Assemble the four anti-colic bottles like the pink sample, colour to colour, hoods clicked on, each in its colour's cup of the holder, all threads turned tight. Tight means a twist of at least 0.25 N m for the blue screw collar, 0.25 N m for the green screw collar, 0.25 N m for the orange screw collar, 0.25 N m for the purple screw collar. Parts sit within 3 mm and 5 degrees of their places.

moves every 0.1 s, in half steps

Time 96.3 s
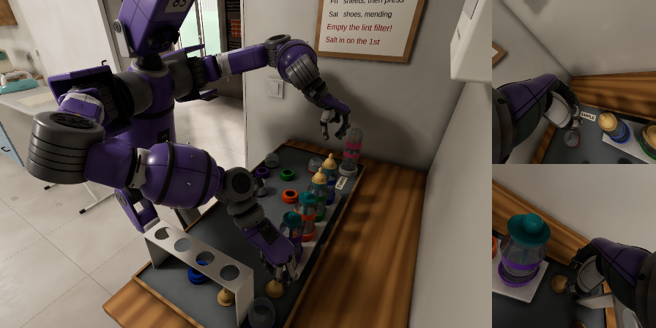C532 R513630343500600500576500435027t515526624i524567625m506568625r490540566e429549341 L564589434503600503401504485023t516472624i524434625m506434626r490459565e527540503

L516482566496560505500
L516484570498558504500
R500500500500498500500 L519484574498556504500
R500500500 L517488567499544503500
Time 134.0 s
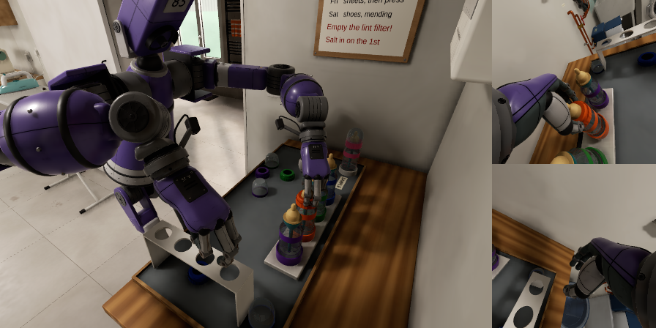C532 R484584322501600500574499433042t515518624i524575625m507575625r490540566e391545336 L537609384500600498498502600043t514483624i523426625m506424624r490457556e528560482

L501538502506544501500
L501538502506544501500
L501540502504546500500
L501540502504546500500
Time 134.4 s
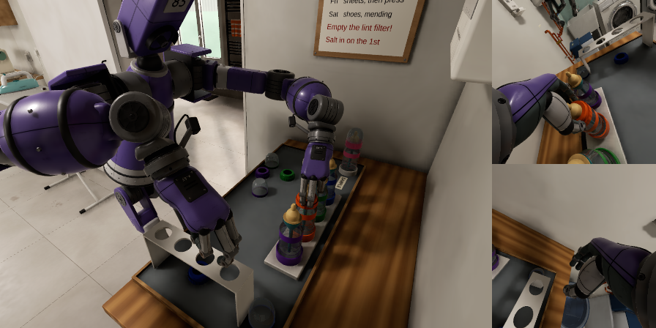C532 R485584322501600500574499433042t515518624i524575625m507575625r490540566e391545336 L537609384501600498532502595043t518483624i523425625m505424624r490457556e527563477

L499540503504546500500
L499540503506546501500
L499538503506538501500
L498538504504526500500
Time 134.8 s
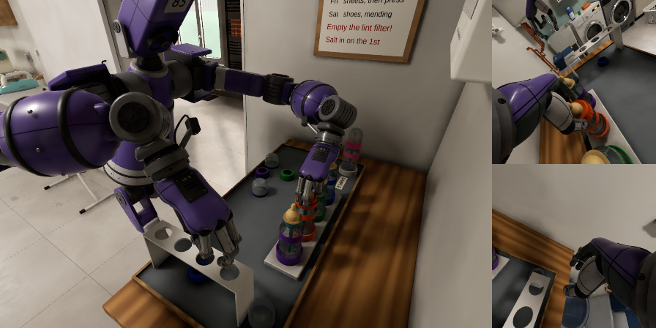C532 R485584322501600500574500433042t515518624i524575625m507575625r490540566e391545336 L538609383500600498556502583042t523482624i522424625m504425624r490457556e525565470

L498538504504520500500
L502502499501494502500
R503502498
hold
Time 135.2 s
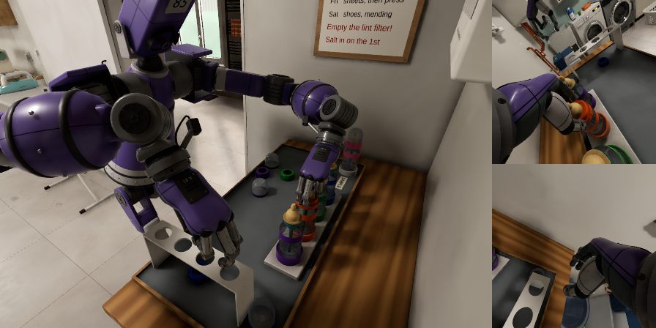C532 R485585322501600500574500433042t515518624i524575625m507575625r490540566e391546336 L538609383499600498554502584043t520482624i523424625m505424625r490457556e525565470

Lt501461487m500521493
hold
hold
Lt503461487
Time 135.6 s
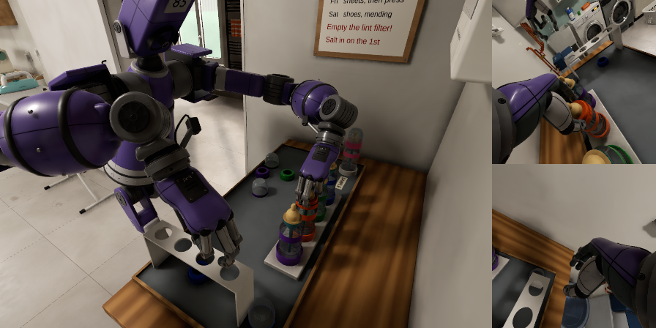C532 R485584322501600500574499433042t515518624i524575625m507575625r490540566e391545336 L538609383499600498555502584043t519482624i523424625m505424625r490457556e525565470

L502504499t501477495i499512498m500512497
Lt500498500i500501500m500501500
Lt499501500i500499500m500499500
L500504500t499501500i500498500m500498500
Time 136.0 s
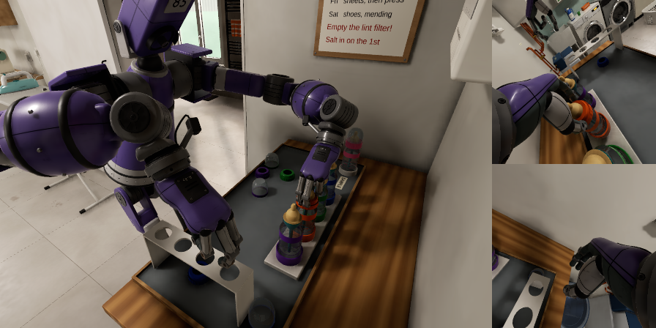C532 R485584322501600500574500433042t515518624i524575625m507575625r490540566e391545336 L538609383499600498555502584046t520484624i523422625m505423625r490457556e525565469

Lt499501500i500498500m500497500
Lt499502500i500498500m500496500
Lt498509500i500493500m500492500r500501503
Lt496510500i500493500m501494500r500502506
Lt495509500i500496500r500503507
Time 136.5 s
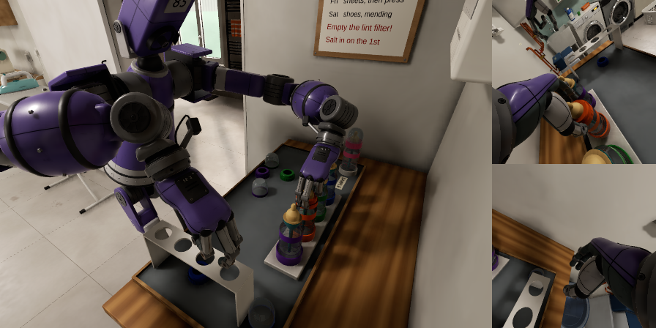C532 R485585322501600500574500433042t515518624i524575625m507575625r490540566e391545336 L538609383499600498555502584060t518491624i523416625m505416625r490458559e525565469

Lt497501500r500502506
L500500500r500501504
Lt500497500r500500503
L500500500
hold
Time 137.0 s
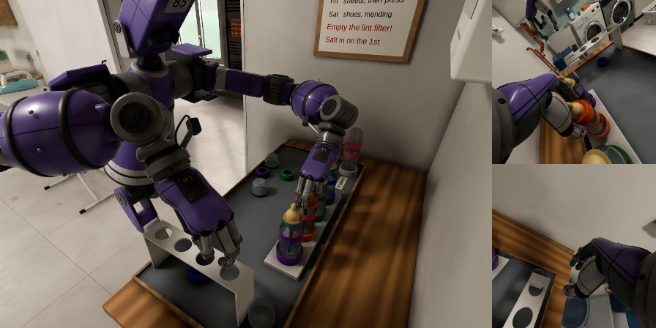C532 R485585322501600500574500433042t515518624i524575625m507575625r490540566e391545336 L538609383499600498555502584062t516492624i523415625m506415625r490460566e525565469

L500500500
hold
L500490500
L500472500
L499446503t499504500i501495500m500495500
